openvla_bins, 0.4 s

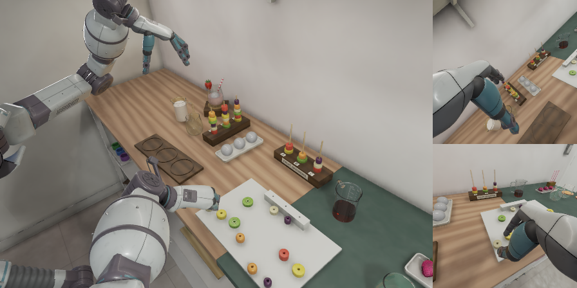R -38 189 905, 14 42 90, 99 -3 -14, 19, tips 22 30 153, 23 86 155, 9 54 93. L -174 -275 989, 11 79 60, -94 28 -19, 119, tips 22 14 152, 30 -130 154, 6 -130 154. Base. Camera 756, -11 -79 -60

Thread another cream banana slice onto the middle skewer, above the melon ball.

135 135 151 130 127 129 42 128 128 128 128 128 128 128 128 128 128 128 128 128 128 128 255 128 128 128 128 128 128 128 128 128 128 128 128
